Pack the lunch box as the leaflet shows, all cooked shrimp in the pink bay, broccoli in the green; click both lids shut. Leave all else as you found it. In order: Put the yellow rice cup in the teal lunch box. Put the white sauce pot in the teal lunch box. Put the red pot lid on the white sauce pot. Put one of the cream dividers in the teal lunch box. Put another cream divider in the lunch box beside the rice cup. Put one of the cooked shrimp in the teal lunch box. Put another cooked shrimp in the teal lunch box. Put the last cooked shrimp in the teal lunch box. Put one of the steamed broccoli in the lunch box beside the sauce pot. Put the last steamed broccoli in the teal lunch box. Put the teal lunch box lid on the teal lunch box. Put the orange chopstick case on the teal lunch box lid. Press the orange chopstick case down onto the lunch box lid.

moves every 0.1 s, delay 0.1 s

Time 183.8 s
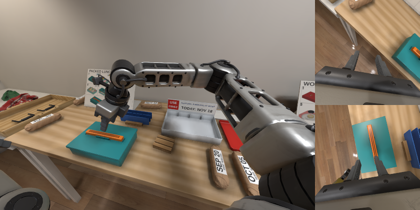C529 R454562326456589512525500597040e549519332 L369569308484584552596500529049e434566264

hold
hold
hold
hold
hold
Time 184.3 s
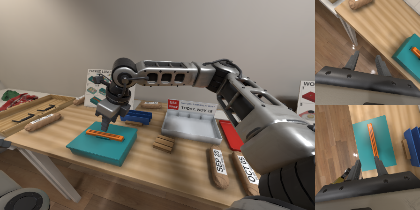C529 R455561325456589512525500597040e550519332 L369569308484584552596500529049e434566264

hold
hold
hold
hold
hold
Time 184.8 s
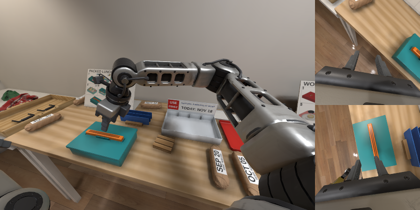C529 R455561325456589511525500597040e550519332 L369569308484584552596500529049e434566264

done
